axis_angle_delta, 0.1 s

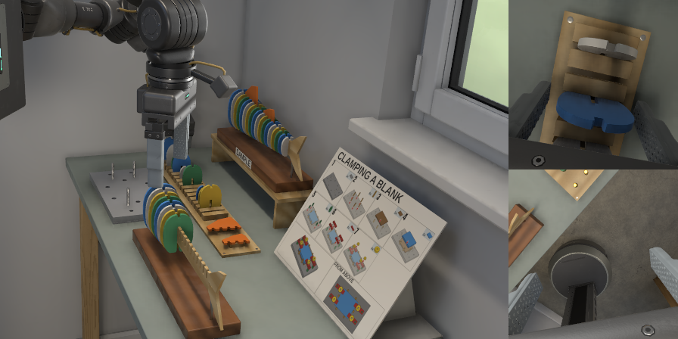R 581 -252 443, 0 0 -100, 0 -100 0, 110. L 266 813 49, -16 23 -96, 83 55 -1, 84. Base. Camera 870 -1209 835, -16 92 -37, 98 19 7

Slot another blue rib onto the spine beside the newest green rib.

right position: 0.0 0.0 0.0
left position: 0.0 0.1 0.0; gripper: 5.8
base: 0.0 0.0 0.0
